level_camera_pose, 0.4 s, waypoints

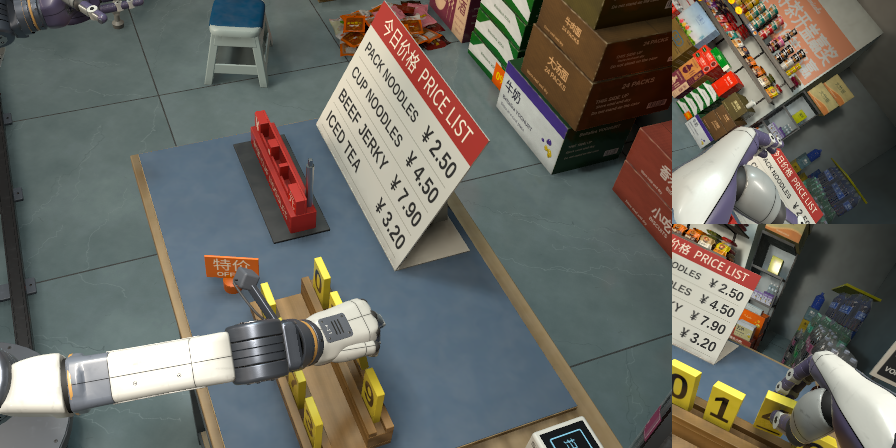R 77 915 626, 24 89 38, 87 -37 33, 7, tips 14 31 124, 23 53 125, 6 53 124, -10 40 62, -21 39 56. L -310 683 1102, 91 -12 -41, -40 5 -91, 96, tips 15 12 123, 21 -106 124, 4 -106 125, -13 -107 122, -28 -104 102. Camera 1069, 4 74 67, 100 -5 0
R519729406524589538587463533007t500500500i500500500m500500500r500500500l500500500 L422671525591488459460505409096t500500500i500500500m500500500r500500500l500500500

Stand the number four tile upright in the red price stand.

R519726406524589538587463533000t503521492i497489495m500491496r500501496l500500497
